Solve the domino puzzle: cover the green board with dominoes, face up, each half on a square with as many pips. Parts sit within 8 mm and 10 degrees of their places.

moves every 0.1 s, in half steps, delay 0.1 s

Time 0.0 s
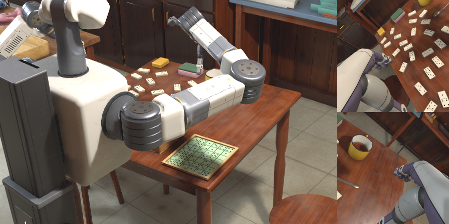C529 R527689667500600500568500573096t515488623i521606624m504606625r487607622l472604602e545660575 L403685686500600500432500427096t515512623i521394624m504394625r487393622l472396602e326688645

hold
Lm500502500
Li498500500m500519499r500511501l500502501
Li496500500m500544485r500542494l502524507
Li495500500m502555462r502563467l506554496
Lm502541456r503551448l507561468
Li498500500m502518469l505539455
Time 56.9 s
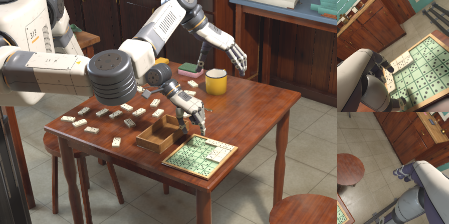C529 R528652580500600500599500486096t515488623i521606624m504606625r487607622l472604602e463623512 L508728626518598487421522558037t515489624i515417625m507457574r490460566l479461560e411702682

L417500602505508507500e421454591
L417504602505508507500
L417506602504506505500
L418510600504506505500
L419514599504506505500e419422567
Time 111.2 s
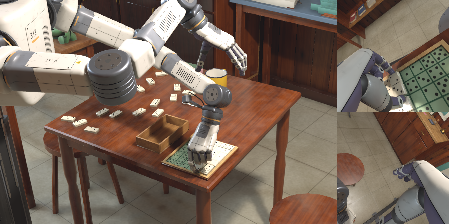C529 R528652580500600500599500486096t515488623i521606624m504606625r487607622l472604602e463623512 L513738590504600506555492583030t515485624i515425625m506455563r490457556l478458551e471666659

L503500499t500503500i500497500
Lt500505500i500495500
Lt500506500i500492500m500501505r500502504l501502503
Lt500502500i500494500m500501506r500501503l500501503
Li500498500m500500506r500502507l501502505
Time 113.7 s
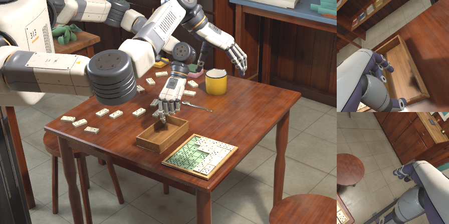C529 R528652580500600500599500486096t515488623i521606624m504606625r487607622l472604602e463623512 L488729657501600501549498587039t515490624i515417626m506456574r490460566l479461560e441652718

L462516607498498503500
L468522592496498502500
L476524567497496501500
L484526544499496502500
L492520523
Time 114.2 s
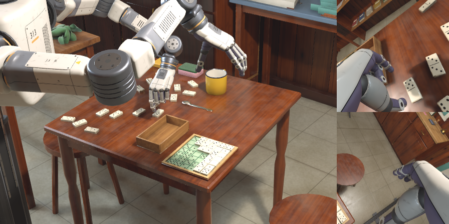C529 R528652580500600500599500486096t515488623i521606624m504606625r487607622l472604602e463623512 L479733682500600499546501589039t515490624i515417626m506456574r490460566l479461560e428646727

hold
L499502502500500500500
hold
hold
L501518498
L501532498500502500500
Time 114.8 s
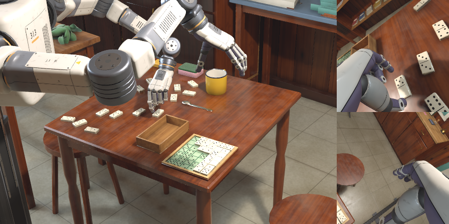C529 R528652580500600500599500486096t515488623i521606624m504606625r487607622l472604602e463623512 L478735684499600498546502589039t515490624i515417626m506456574r490460566l479461560e428646727

L501536498
L500524500t500495500i500504500
L500514500
L500506500i500504500
Lt500496500i500505500
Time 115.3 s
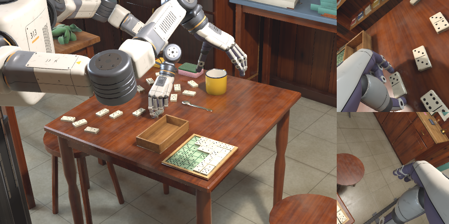C529 R528652580500600500599500486096t515488623i521606624m504606625r487607622l472604602e463623512 L478742684499600498547502588034t515487624i515420626m506456574r490460566l479461560e430650725

Li500505500
Lt500496500
Lt500499500
Lt500495500i501506499r500500499l500500499
L498494499t500491499i501510498m500500497r500500497l500500497
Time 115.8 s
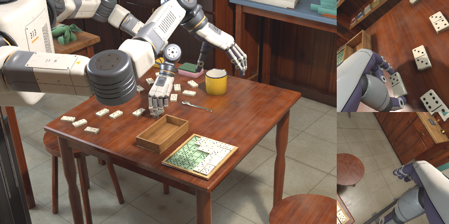C529 R528652580500600500599500486096t515488623i521606624m504606625r487607622l472604602e463623512 L478742684500600499547501588032t515487624i515424626m506456574r490460566l479461560e430650725

L500480500t500487499i501512498
L505462491499492502500m500500497r500500497l501500497
L512448475497480501500t501487498i501511498m500500497r500500497l501499498
L524444449496464502500i501512498m500500497r500500497l501499498e494472510
L536450424495448502500m500500497r500500497l500500498
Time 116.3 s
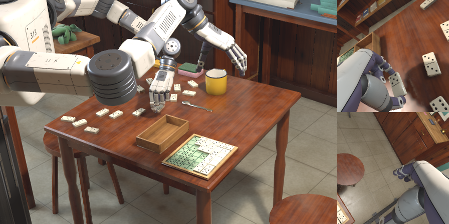C529 R528652580500600500599500486096t515488623i521606624m504606625r487607622l472604602e463623512 L481733679499600497535503594030t515485624i515425625m506456569r490460561l479460555e428645727

L544464406493438501500
L549480397493436501500t501488499m500500497r500499497l500500498
L550492392493436501500
L550498391494434499500
L547500398493438496500m500499498r499499498l500499498
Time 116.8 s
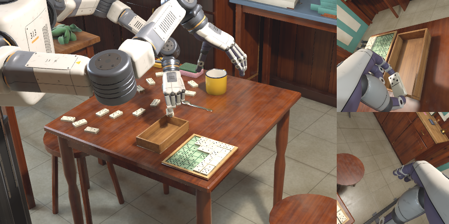C529 R528652580500600500599500486096t515488623i521606624m504606625r487607622l472604602e463623512 L493728654501600492482508598030t515486624i515426625m506456565r490459558l479460553e431647725

L542500409493446496500
L536500420495454497500
L533504422495456497500m500500499r500498499l500499499
L532506424495456497500e520554465
L532510424496454495500e504584456
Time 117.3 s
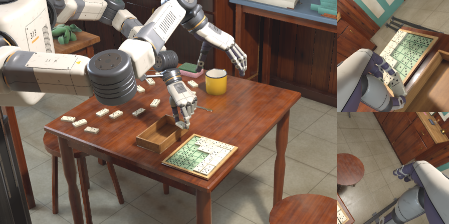C529 R528652580500600500599500486096t515488623i521606624m504606625r487607622l472604602e463623512 L502728635506599490447512584030t515486624i515426625m506455563r490458556l478458551e438652720

L537512418496454495500e501604438
L545514408496452495500
L544516410498460496500
L536518424499470497500
L524520454501484498500
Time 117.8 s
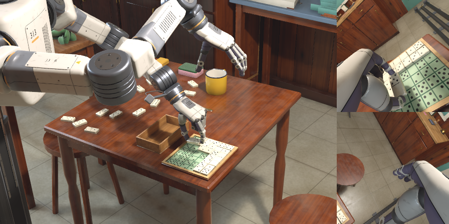C529 R528652580500600500599500486096t515488623i521606624m504606625r487607622l472604602e463623512 L512731612513599490420517558030t515486624i515426625m506455563r490457556l478458551e441678700

L510522483
L501518498501498498500
hold
hold
hold
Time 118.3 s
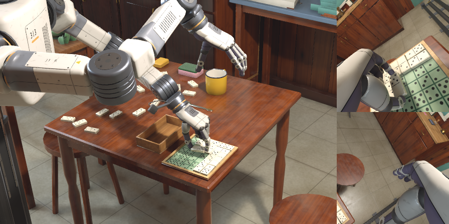C529 R528652580500600500599500486096t515488623i521606624m504606625r487607622l472604602e463623512 L514735610514599491418517555030t515486624i515426625m506455563r490457556l478458551e441681696

hold
L500508500500502500500
L502516501497504501500
L500518500
L502514501
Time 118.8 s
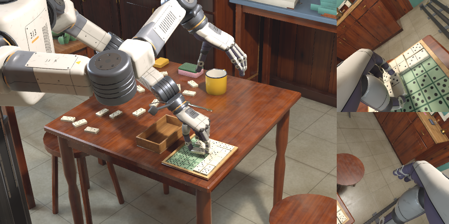C529 R528652580500600500599500486096t515488623i521606624m504606625r487607622l472604602e463623512 L514737610514599490419517556030t515486624i515426625m506455563r490457556l478458551e441681696

L502508501
L504502505t500491499i501509499
Lt500497500i500503500
L502500504t500501500i500499500
Lt500503500i500497500
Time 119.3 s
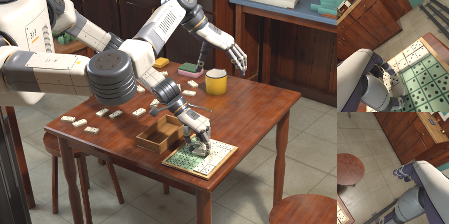C529 R528652580500600500599500486096t515488623i521606624m504606625r487607622l472604602e463623512 L514738610514598489419517556031t515486624i514425626m506455563r490457556l478458551e441681696

Lt500505500i500496500
hold
Li500498500
hold
L500498500t500502500
L503496499
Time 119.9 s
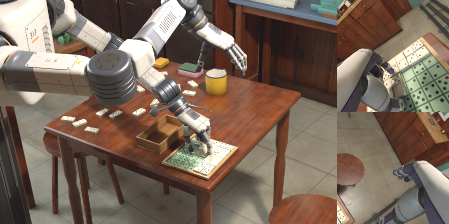C529 R528652580500600500599500486096t515488623i521606624m504606625r487607622l472604602e463623512 L514738610514599489419517556038t515491624i514420626m506455563r490457556l478458551e441681696

L506496497t501500500i500498500m500500502r500501501l500501501
L507498495t500498500m500501506r500501502
L505500496t500497500m500500506r500502506l501502505
Lm500500506r500501504l501501503
Lt500499500i501498500m500500505r500501506l501501506
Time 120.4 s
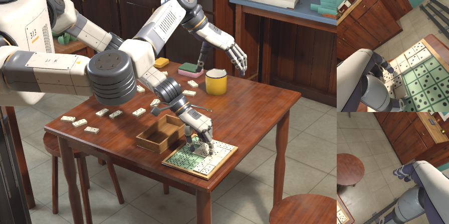C529 R528652580500600500599500486096t515488623i521606624m504606625r487607622l472604602e463623512 L516737610514598489419517556037t515489624i514419626m506456569r490459560l478460554e442681695

L496498502m500501504r500501505
L494490503t500501500m500501503l500501504
L495480504r500500502
L499474511500494500500m500500501r500500501
L501472526499480502500
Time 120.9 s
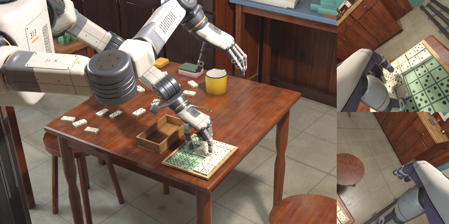C529 R528652580500600500599500486096t515488623i521606624m504606625r487607622l472604602e463623512 L515735610514598489419517556038t515490624i515417626m506457574r490460565l478461559e441681696

L499478555500464504500
L499482582497448505500
L498486605497438505500e453502533
L499490612494434506500e455498534
L498490616495434504500e458494534
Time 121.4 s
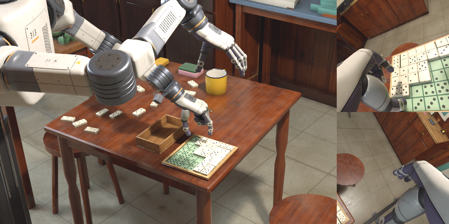C529 R528652580500600500599500486096t515488623i521606624m504606625r487607622l472604602e463623512 L514730628514599493403515521038t515490624i515417626m506457574r490460566l478461559e434681702

L498490616494434503500
L498490616494434503500
L498496616494434503500
L498504616494436503500
L498512616495436502500e479496513
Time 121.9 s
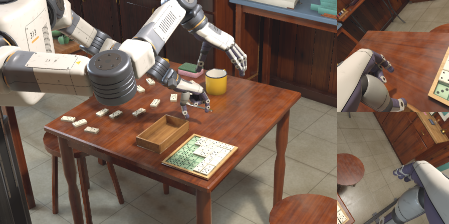C529 R528652580500600500599500486096t515488623i521606624m504606625r487607622l472604602e463623512 L514728657515599494407511464038t515490624i515417626m506457574r490460566l478461559e424680709

L498514616495434502500e482498511
L498510616494434499500e485500506
L498506616494434499500e487502502
L498504616494434499500e493502501
L498502616495434497500e498502499
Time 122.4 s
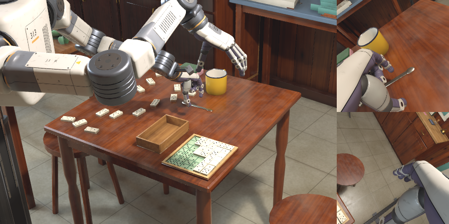C529 R528652580500600500599500486096t515488623i521606624m504606625r487607622l472604602e463623512 L513730687517598497441508419038t515490624i515417626m506457574r490460566l478461559e419680711

L498500616496436495500
L498500616496436495500
L498500616496434495500
L498502614496434495500
L499502615497436494500e530500487
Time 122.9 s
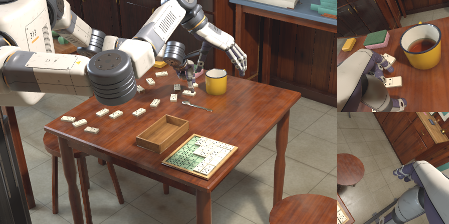C529 R528652580500600500599500486096t515488623i521606624m504606625r487607622l472604602e463623512 L513730719522598504500504400038t515490624i515417626m506457574r490460566l478461559e421681709

L499508607498440495500e536496488
L499514596500446496500
L498520572500458496500
L499522546500472496500
L499520522501484498500
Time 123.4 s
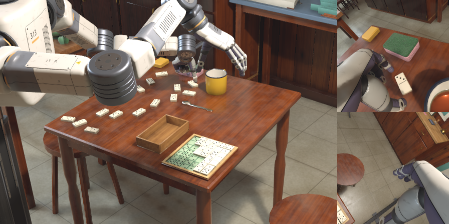C529 R528652580500600500599500486096t515488623i521606624m504606625r487607622l472604602e463623512 L512733740522597511539501408038t515490624i515417626m506457574r490460566l478461559e428680706

hold
hold
hold
L506516501
L510532503501500498500
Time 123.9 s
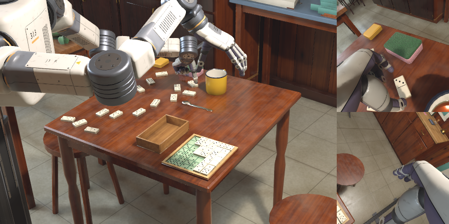C529 R528652580500600500599500486096t515488623i521606624m504606625r487607622l472604602e463623512 L512736742522597513544502410038t515490624i515417626m506457574r490460566l478461559e430681705

L508534502
L503524502t500495500i500505500
L501512503
L500506500i500505500
Lt500496500i500505500
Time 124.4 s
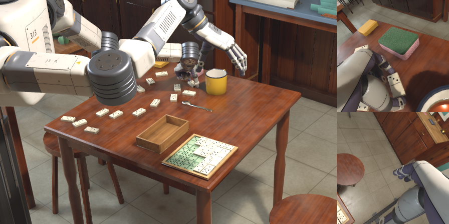C529 R528652580500600500599500486096t515488623i521606624m504606625r487607622l472604602e463623512 L514741743523596513544502410033t515487625i515421626m506457574r490460566l478461559e432682702

hold
Lt500496500
Lt500497500i500503500
Lt500493499i500507499m500500498r500500498l501500499
L499494502t500488498i501512498m500500497r500500497l501499497
L500480500i501511498m500500497
L500462491502508501500t500487499i501513498m500500497r500500497l501500497
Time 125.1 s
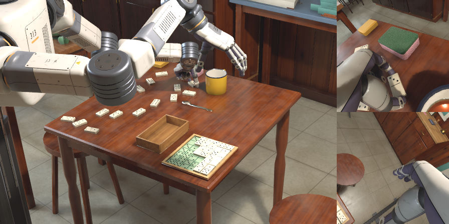C529 R528652580500600500599500486096t515488623i521606624m504606625r487607622l472604602e463623512 L514741743523596513544502410030t515485624i515425625m506457573r490460564l479461558e432682702

L499450469502518501500m500500497r500500497l500500498
L495452440502528501500m500500497l500500498
L495464407500530500500t501487498m500500497r500500497l500500498e464504514
L496480385500532500500e473510503
L497492376502532501500t501488498i502512498m500500497r500499497l500499498e481514494
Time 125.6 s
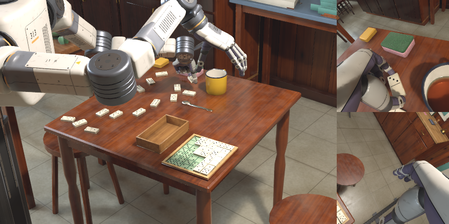C529 R528652580500600500599500486096t515488623i521606624m504606625r487607622l472604602e463623512 L513731731525596510528503404029t515485625i515425625m506457568r490460560l479460554e425682706

L496500373502532501500e487520486
L495502375500530500500m500500497l500499498e493520480
L496500373500530500500m500499498r500499499e498522476
L495500375500532500500e501520473
L495500375500532500500e507520472
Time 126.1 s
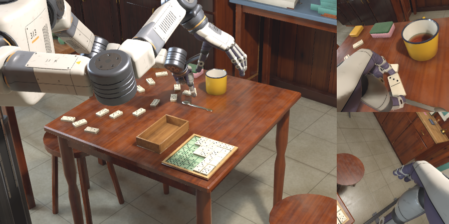C529 R528652580500600500599500486096t515488623i521606624m504606625r487607622l472604602e463623512 L512730700526596505502504400029t515485624i515425626m506456564r490459557l478459552e423686703

L495498375500532500500m500499499r499499499l500499499e512520467
L497492376500530500500e516520463
L496482378502530501500e521516463
L496482378502532501500e523516460
L497488376500532500500e523516456
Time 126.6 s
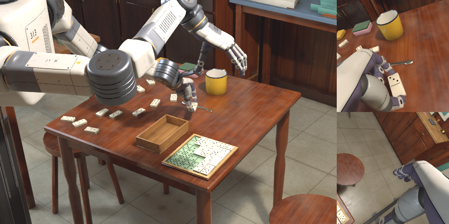C529 R528652580500600500599500486096t515488623i521606624m504606625r487607622l472604602e463623512 L511729669526596498475505403030t515485624i515425626m506455563r490458556l478458551e426691694

L496504378500532500500e520518452
L494520384500530500500e516518452
L495530396500528500500e511516456
L496528417500524500500
L498524446501516498500
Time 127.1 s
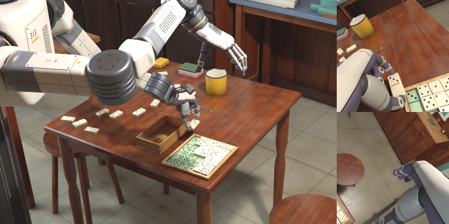C529 R528652580500600500599500486096t515488623i521606624m504606625r487607622l472604602e463623512 L510730639525597492451506413030t515485624i515425626m506455563r490458556l478458551e431695683

L500524475
L499518493
L500510500
hold
hold
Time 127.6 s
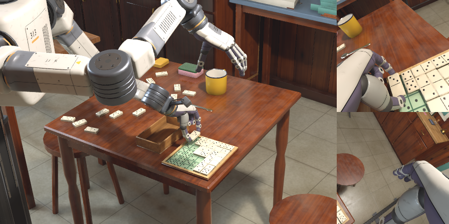C529 R528652580500600500599500486096t515488623i521606624m504606625r487607622l472604602e463623512 L510735632525596491445507417030t515485624i515425626m506455563r490458556l478458551e431697679

hold
L499510502
L499518502
L499518502
L502512501t501491499i500509498r500499500
L500508500t500497500i500503500
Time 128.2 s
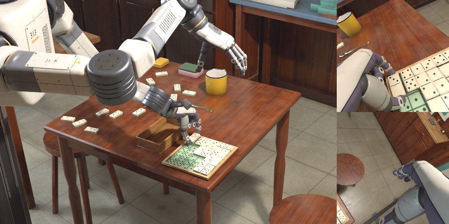C529 R528652580500600500599500486096t515488623i521606624m504606625r487607622l472604602e463623512 L510738632525596491445507417030t515485624i515425626m506455563r490458556l478458551e430697679

L500504500t500501500i500499500r500501500
L500502500t500503500i501497500r500501500
Lt500505500i501496500
hold
Lt500501500i500496500m500501504r500501502l500500502
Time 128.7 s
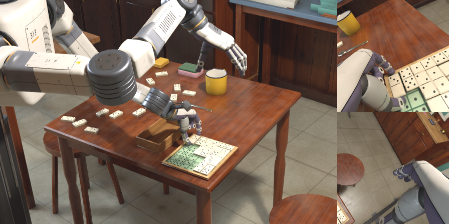C529 R528652580500600500599500486096t515488623i521606624m504606625r487607622l472604602e463623512 L510739632525596491445507417036t515489624i516421626m506455563r490458556l478458550e430698678

Lt500499500m500501506r500501506l500501503
Lm500500506r500501505l501502506
L501498503t500499500i499500500m500500506l501501503
L502498504m500500505r500500502l501502504
L505498507m500501504r500500502
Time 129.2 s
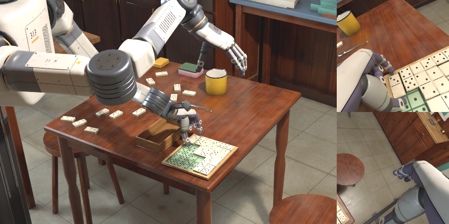C529 R528652580500600500599500486096t515488623i521606624m504606625r487607622l472604602e463623512 L510739632525596491445507417037t515489624i515418625m506456570r490459561l478460555e430697679

Lr500500502l501501503
Lm500500501r500500502l500500502
Lt500501500i500498500m500500501r500500502
L498498496r500500502l500500501
L496492495
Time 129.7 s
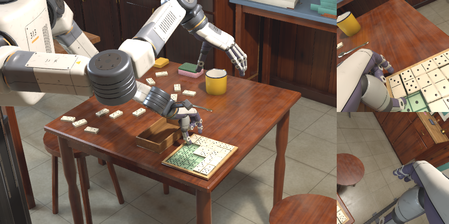C529 R528652580500600500599500486096t515488623i521606624m504606625r487607622l472604602e463623512 L511739633525596491445507417037t515489624i515418625m506456574r490460565l479461559e430697679

L496480495
L499472506501498503500
L501468523502496505500e512488516
L501472551503496506500t500488500i500512500e507482536
L502474582503496506500
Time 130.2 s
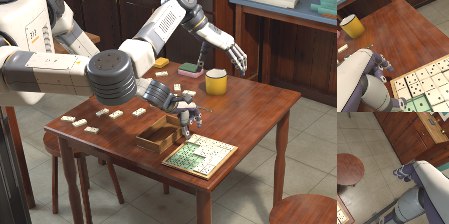C529 R528652580500600500599500486096t515488623i521606624m504606625r487607622l472604602e463623512 L510733635523597492446506416037t515489624i515417625m506456574r490460566l479461559e431696680

L501480604502496508500t500498500i500504500
L500484617504496509500t500495499i501505499m500500499r500500499l500500499
L500494626505496507500t500497500i500503500m499500500r500500501l500499500e475460580
L500502629505496507500t500497500m500500501e473456579
L500506629502494508500i500502500m500500501r500500501e471454571
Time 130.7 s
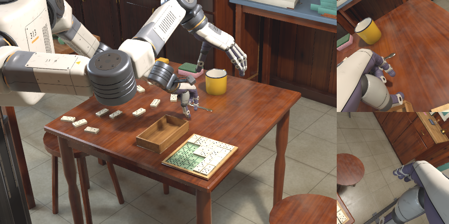C529 R528652580500600500599500486096t515488623i521606624m504606625r487607622l472604602e463623512 L510729663517598496449505414020t515478624i515429625m506457574r490460566l478461559e427689697

L500506629502494508500t500494499i500508499m500500499r500500498l501500499e472454565
L501502632503496506500t500499500i500501500m500499500r500500499l500501500e474450561
L500502629505496507500i500498500m500499500e476450555
L501500632505494507500m500500501r500500501l500500501e479448550
L500502629502494508500
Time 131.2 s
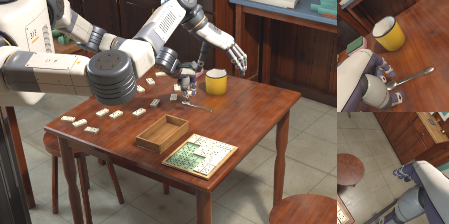C529 R528652580500600500599500486096t515488623i521606624m504606625r487607622l472604602e463623512 L510730695510599499452504412018t515476624i515430625m506456574r490460565l478461559e420677713

L501506620502496508500
L500514601503496506500
L500520573505496507500
L501522547505494507500
L502518522503496506500
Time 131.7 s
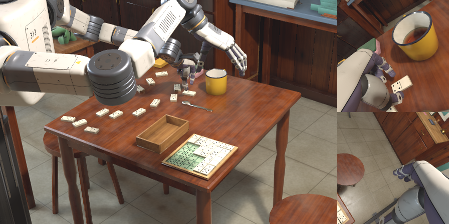C529 R528652580500600500599500486096t515488623i521606624m504606625r487607622l472604602e463623512 L509734722503600502456503410019t515477624i515429625m506456575r490460566l479461560e418669720

L501510507
hold
hold
L500518500500498500500
L501534498
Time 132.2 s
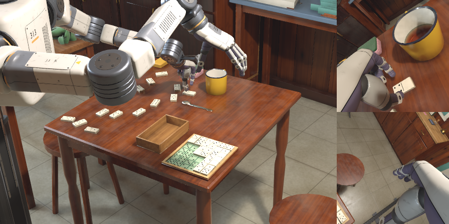C529 R528652580500600500599500486096t515488623i521606624m504606625r487607622l472604602e463623512 L509735723501600503456503410019t515477624i515429625m506456575r490460566l479461560e418670719

L501536498
L501524498t500494500i500504500
L500512500
L500506500i500504500
Lt500495500i500504500
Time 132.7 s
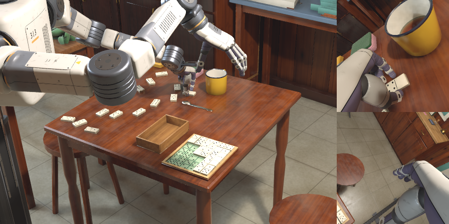C529 R528652580500600500599500486096t515488623i521606624m504606625r487607622l472604602e463623512 L509741722501600503457503410014t515473625i515432625m506457574r490460566l479461560e419673717

Li500504500
Lt500499500i500502500
Lt501495499i500504499m500500499r500500499l500500499
Lt501491497i501507498m500500497r500500497l500500497
L499496502t501487496i501510497l501500497
L499482502m500500497r500500497
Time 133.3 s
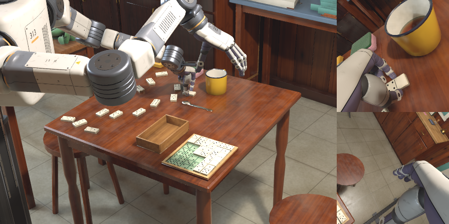C529 R528652580500600500599500486096t515488623i521606624m504606625r487607622l472604602e463623512 L509741722501600503457503410011t515472625i515435625m506457573r490460565l478461559e419673716

L500464496500506500500i501511497m500500497r500500497l501499498
L500454484500520500500m500500497l501500498e491464527
L499456469499538502500m500500497r500500497l500500498
L500468459497554501500m500500497r500500497l500500498
L501480450496564502500
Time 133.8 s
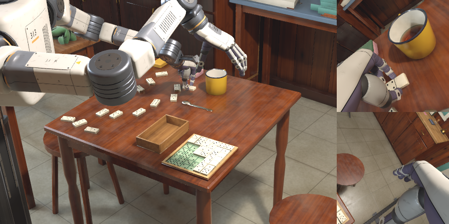C529 R528652580500600500599500486096t515488623i521606624m504606625r487607622l472604602e463623512 L509734720501600503446503416009t515470624i515435625m506456569r490460561l479460555e417667721

L501488445496568502500m500500497r500499497l500499498
L500492443498570503500
L500494443498568503500m500500497l500499498
L499496444498568503500
L501500445498568503500m500499498r499499499l500499499
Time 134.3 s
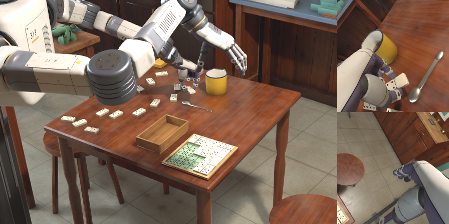C529 R528652580500600500599500486096t515488623i521606624m504606625r487607622l472604602e463623512 L509730704499600501406499465009t515470624i515435625m507456564r490459557l478459552e414655728

L502500444498568503500
L503500442498568503500
L500500443500568504500r500498499
L499500444500568504500
L500498443500568504500
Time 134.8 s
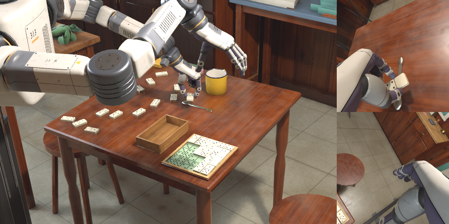C529 R528652580500600500599500486096t515488623i521606624m504606625r487607622l472604602e463623512 L510730692496600501402496517010t515470624i515435625m507455563r490458556l478458551e417652728

L502498444501570503500
L501498441502570504500
L499500442502568504500
L500498440502570504500
L499496442503570502500
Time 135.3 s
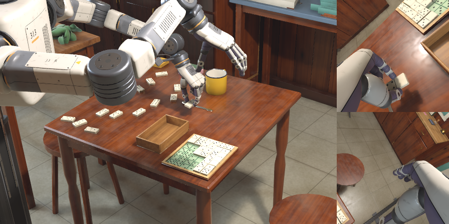C529 R528652580500600500599500486096t515488623i521606624m504606625r487607622l472604602e463623512 L510730677494600506428492569010t515470624i515435625m507455563r490457556l478458551e425657724

L500492443502570501500
L499490444503568502500
L500488443503568502500
L499492442504570500500
L498498443504568500500
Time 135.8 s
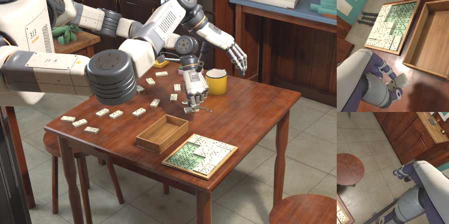C529 R528652580500600500599500486096t515488623i521606624m504606625r487607622l472604602e463623512 L510728663498599511480489597010t515470624i515435625m507455563r490457556l478458551e436664715

L499500444504568500500
L500500443503568499500
L499500442503568499500
L498500443504568498500
L498500443504568498500
